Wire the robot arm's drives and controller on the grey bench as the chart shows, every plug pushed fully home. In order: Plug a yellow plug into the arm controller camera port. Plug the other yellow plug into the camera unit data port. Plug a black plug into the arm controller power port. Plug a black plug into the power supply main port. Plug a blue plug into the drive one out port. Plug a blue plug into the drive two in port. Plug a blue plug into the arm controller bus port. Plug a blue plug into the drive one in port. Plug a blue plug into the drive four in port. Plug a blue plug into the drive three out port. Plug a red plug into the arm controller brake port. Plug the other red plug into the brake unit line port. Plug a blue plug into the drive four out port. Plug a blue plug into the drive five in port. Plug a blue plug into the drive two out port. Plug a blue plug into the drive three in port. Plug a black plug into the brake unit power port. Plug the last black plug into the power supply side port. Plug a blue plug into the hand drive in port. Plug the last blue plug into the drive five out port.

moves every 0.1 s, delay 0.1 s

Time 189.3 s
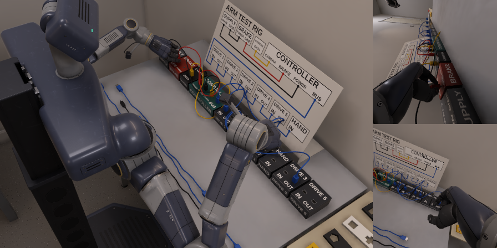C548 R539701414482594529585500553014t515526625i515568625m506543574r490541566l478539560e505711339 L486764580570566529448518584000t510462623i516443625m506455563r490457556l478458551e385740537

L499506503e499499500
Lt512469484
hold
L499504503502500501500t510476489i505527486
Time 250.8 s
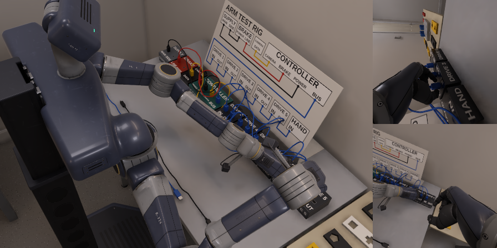C548 R560701382483594529585499553015t515525624i515568625m507543574r490541566l478539560e495705330 L578764435566566536448506585012t511470623i515431626m507455565r490458558l478459553e477716494

L494494498m500502504
L488486495t501500500m499500502r500500503l500500502e501494506
L485476493498498499500m499500502r500500502e502492507
L484468493497497498500r500500502e501493508
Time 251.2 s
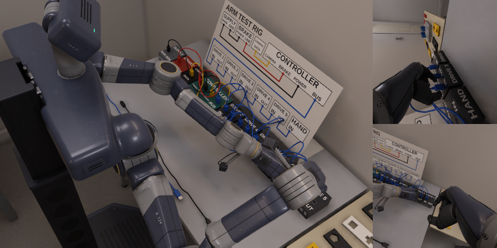C548 R560701382483594529585499553015t515525624i515568625m507543574r490541566l478539560e495705330 L575760433566566535448506585015t514474624i516432625m506458571r490459564l478460556e477715495

L483462494494495496500m500499502l500500502e500496510
L481459496491493495500t501500500r500500501e499498510
R488503512501499502500 L479462502490492494500r500500501l501500501e496503513
R474509527501497503500 L476467511489492494500m500499501l501501501e493506519
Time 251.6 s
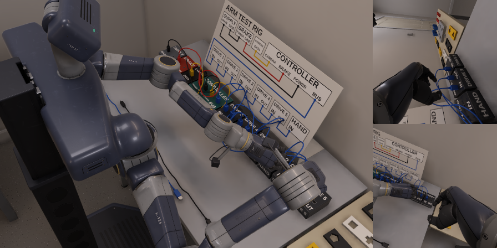C548 R559701382482594529585499553015t515525624i515568625m507543574r490541566l478539560e495705330 L567743431568565534442519579015t515474624i516432625m506457573r490460565l478460558e476713501

R467513535501496503500 L473472518489492494500
R465513537502497503500e494516502 L471475523489493494500
R465513536503497504500e494515502 L469482529488493495500
R465513535502496504500e498514504 L467487535488493495500
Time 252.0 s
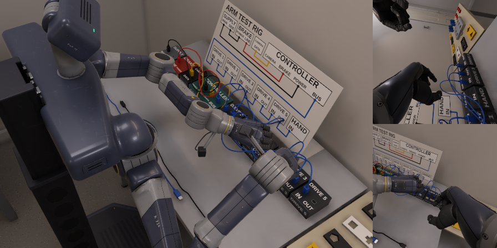C548 R545707398476592531582502558015t515525624i515568625m507543574r490541566l478539560e492712331 L555731439570565530437538567015t515474624i516432625m506456574r490460566l479461559e471717511

R466513536502496504500e500514505 L466489538488493495500
R466514537502496504500e501512505 L465491540487493496500
R465514536502496504500 L465492540487494497500
R466513536503497504500 L465492540487494498500
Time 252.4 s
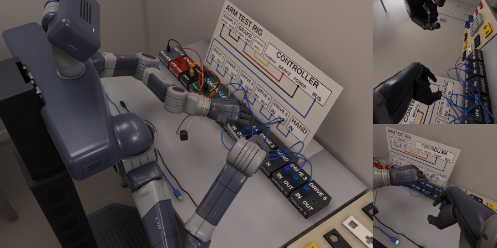C548 R530714414469590532578505562015t515525624i515568625m507543574r490541566l478539560e492717333 L541726456572565524434554551015t515474624i516432625m506456574r490460566l479461559e458728525

R466513536503497504500 L464492540487494499500e454522520
R466513536502497504500 L464493540487495499500e451518518
R466513536502497504500 L465492540487495500500e449515515
R466514536502497504500 L465492541487495501500e448512512
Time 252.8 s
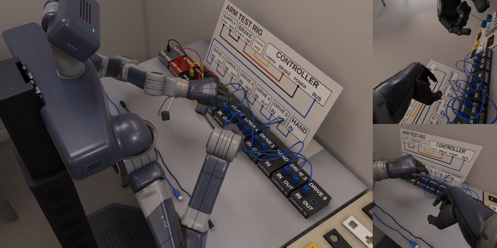C548 R515720430462586533575508566015t515525624i515568625m507543574r490541566l478539560e495722337 L525722474572568516432565533015t515474624i516432625m506456574r490460566l479461559e437738534

R466514535503497503500 L465492541486495502500e447506511
R466513535503497503500 L465492540486495504500
R466513536503498504500 L465491540487495505500
R466514536502498504500e526504526 L466491541487495505500
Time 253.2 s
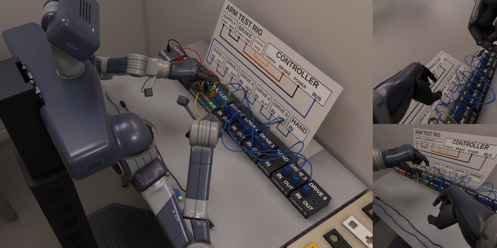C548 R500726447455583534571510570015t515525624i515568625m507543574r490541566l478539560e502725344 L510718492569572507427567514015t515474624i516432625m506456574r490460566l479461559e413742540

R466513535503498504500e526504530 L466491541487495506500
R466513535503499504500e524509536 L466491540488495507500
R466514535503501504500e521513543 L466491540489495508500
R466514535504502503500e516516548 L466491540489495509500
